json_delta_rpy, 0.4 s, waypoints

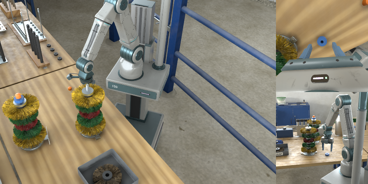R 403 -138 863, -1 1 -100, -92 -39 0, 70. Base. Camera 1478 436 1944, -73 -20 -65, -30 95 5

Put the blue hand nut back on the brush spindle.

{"arm": {"position": {"x": -0.5, "y": 0.2, "z": -42.9}, "rotation": {"roll": 0.0, "pitch": 0.1, "yaw": 0.0}}, "base": {"forward": -0.2, "left": 0.0, "turn_left": 0.0}}
